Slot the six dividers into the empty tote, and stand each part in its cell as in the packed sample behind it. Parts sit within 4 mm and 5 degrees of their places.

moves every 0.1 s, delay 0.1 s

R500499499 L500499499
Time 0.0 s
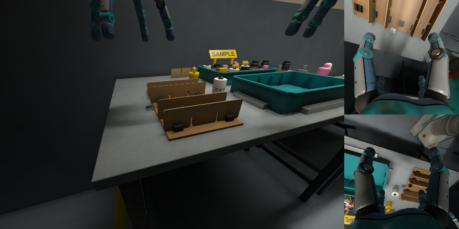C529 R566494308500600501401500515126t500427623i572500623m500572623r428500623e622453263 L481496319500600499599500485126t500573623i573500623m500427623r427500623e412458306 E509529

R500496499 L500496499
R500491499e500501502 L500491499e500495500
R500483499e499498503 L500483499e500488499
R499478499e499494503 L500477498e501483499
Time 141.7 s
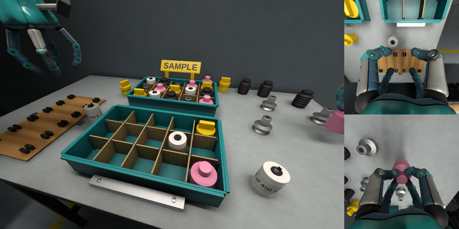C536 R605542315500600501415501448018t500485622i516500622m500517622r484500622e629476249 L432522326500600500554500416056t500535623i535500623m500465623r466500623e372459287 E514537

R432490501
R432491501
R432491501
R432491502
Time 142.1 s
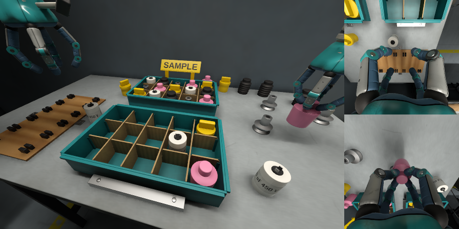C536 R576538315500600500415500448018t500485622i516500622m500517622r484500622e618476260 L432522326500600500554500416056t500535623i535500623m500465623r466500623e372459287 E514537

R432492501e462499530
R432491501
R432491501
R433492501
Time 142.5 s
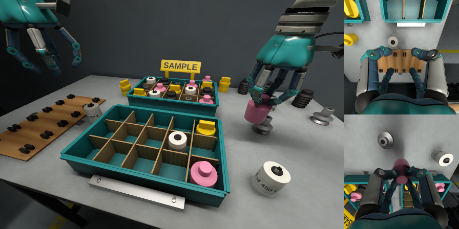C536 R546535316500600500415500448018t500485622i516500622m500517622r484500622e600476273 L432522326500600500554500416056t500535623i535500623m500465623r466500623e372459287 E514537

R434493501
R439494501
R446497500
R458501499
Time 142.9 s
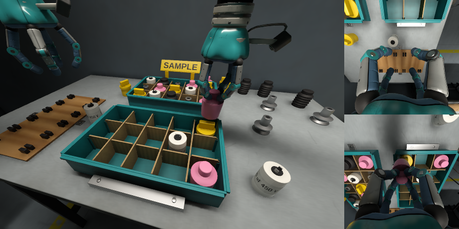C536 R519533316500600500415500448018t500485622i516500622m500517622r484500622e578477280 L432522326500600500554500416056t500535623i535500623m500465623r466500623e372459287 E514537

R469503499
R483504500
R493503500
R498502500
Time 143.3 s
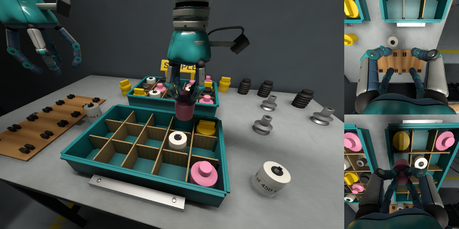C536 R507535317500600500415500448018t500485622i516500622m500517622r484500622e570478281 L432522326500600500554500416056t500535623i535500623m500465623r466500623e372459287 E514537

hold
hold
R500498499
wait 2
R501511499e499504500
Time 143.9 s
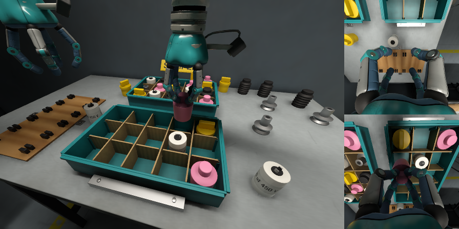C536 R507535317500600500415500448018t500485622i516500622m500517622r484500622e570478281 L432522326500600500554500416056t500535623i535500623m500465623r466500623e372459287 E514537

R501524499e498510499
R501532499
R500533499
R500526499
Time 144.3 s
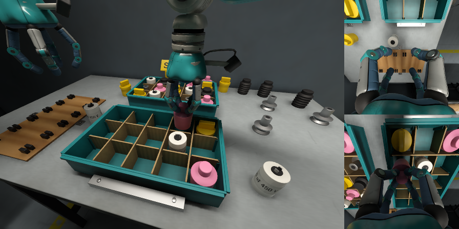C536 R508546317500600500415500448018t500485622i516500622m500517622r484500622e569484280 L432522326500600500554500416056t500535623i535500623m500465623r466500623e372459287 E514537

R500516499
R500507499
hold
hold
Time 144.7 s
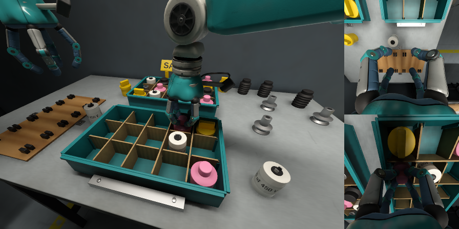C536 R508553317500600500415500448018t500485622i516500622m500517622r484500622e568487279 L432522326500600500554500416056t500535623i535500623m500465623r466500623e372459287 E514537

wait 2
R499499499t500506497i490500496m500491496r509500496
R499500499t500501500i499500500m500499500r501500500
Rt500498500i501500500m500501500r499500500
R500500499t500497500i502500500m500502500r497500500
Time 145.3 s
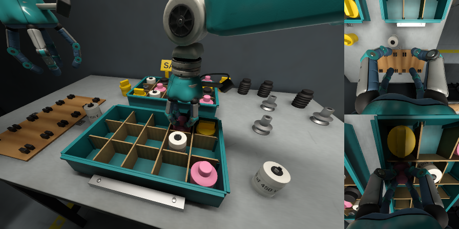C536 R507553317500600500415500448021t500484623i517500623m500518623r483500623e568487279 L432522326500600500554500416056t500535623i535500623m500465623r466500623e372459287 E514537

Ri502500499m500502499
hold
Rt500498500i502500500m500501500
Rt500498500m500501500r498500500
R500497500t500494501i505500501m500505501r495500501 L500501500t500504500i504500500m500496500r496500500
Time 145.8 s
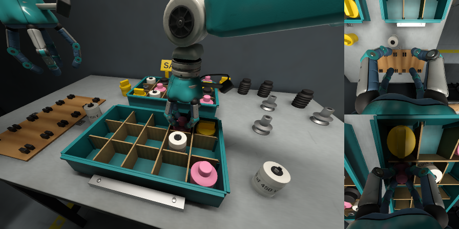C536 R507554317500600500415500448026t500480622i520500622m500520622r481500622e568487279 L432522326500600500554500416056t500535623i535500623m500465623r466500623e372459287 E514537

R502487499t500487501i513500501m500513501r487500501 L501511504t500512500i512500500m500488500r488500500
R506476497t500486501i514500501m500514501r486500501 L503524509t500520500i520500500m500480500r480500500
R521469493m500510500 L505536513m500483500r483500500
R537468487 L505541516e512521514
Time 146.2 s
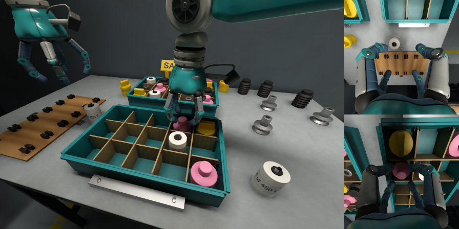C536 R512545315500600500415500448053t500466624i532500624m500533623r468500624e574483279 L433532330500600500554500416090t500553624i551500624m500449624r449500624e374465291 E514537

R549471483 L504537513e511519512
R555476480t500500499 L503528508e508514508
R557480479e558485480 L501517503
R557482479 L501507500
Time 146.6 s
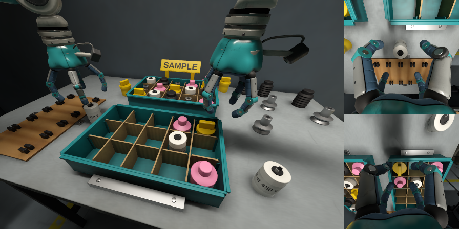C536 R534535308500600501415500448056t500466623i534500624m500534623r465500624e598476274 L434545334500600500554500416097t500555624i555500623m500445623r445500623e378470294 E514537

R558483479 L500502499
R558484478
R558484479
R558484479
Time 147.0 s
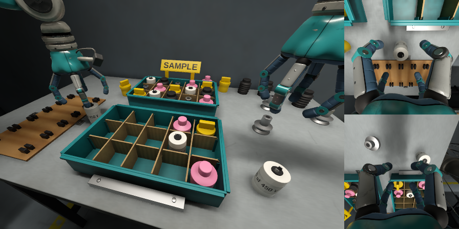C536 R559528299500600501415500448056t500466623i534500624m500534623r465500624e620471259 L434546334500600500554500416097t500555624i555500623m500445623r445500623e378471294 E514537

R558484479
R558484479
R558486479
R556487480e523482451
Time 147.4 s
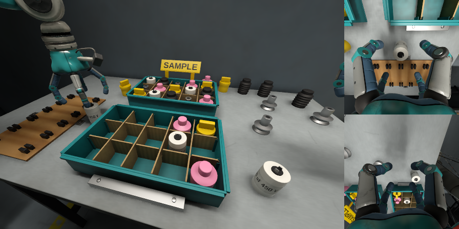C536 R585522290500600501415500448056t500466623i534500624m500534623r465500624e635465238 L434546334500600500554500416097t500555624i555500623m500445623r445500623e378471294 E514537

R549489482
R541492485
R531498489
R522501492
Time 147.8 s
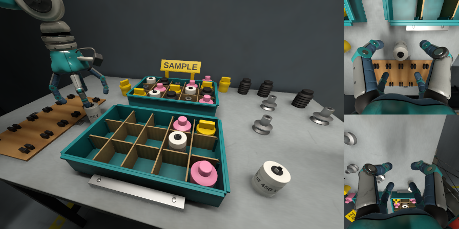C536 R603519284500600501415500448056t500466623i534500624m500534623r465500624e641460222 L434546334500600500554500416097t500555624i555500623m500445623r445500623e378471295 E514537

R512503495
R505502498
hold
hold
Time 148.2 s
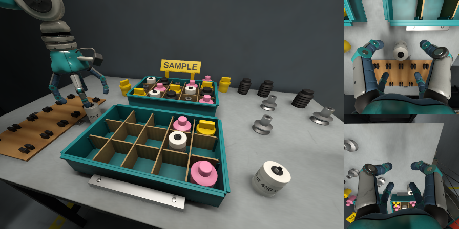C536 R607521283500600500415500448056t500466623i534500624m500534623r465500624e642460220 L434546334500600500554500416097t500555624i555500623m500445623r445500623e378471294 E514537

hold
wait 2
L500508501500499500500t500491500i491500500m500508500r507500500
L499517502t500487500i488500500m500512500r511500500
L499520501i488500500m500512500r511500500
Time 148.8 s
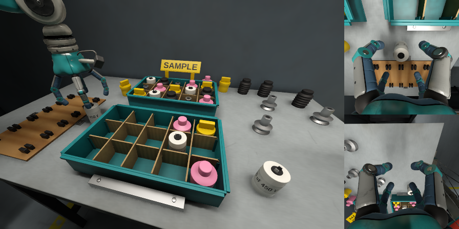C536 R606521283500600500415500448056t500466623i534500624m500534623r465500624e642460220 L434549335500600500555500416084t500548624i549500623m500451623r450500623e378473295 E514537

L500518500i488500500m500512500r511500500
L500513499t500497500i488500500m500512500r512500500
L500507499t500497500i488500500m500512500r512500500
L500503500t500490500i488500500m500512500r512500500
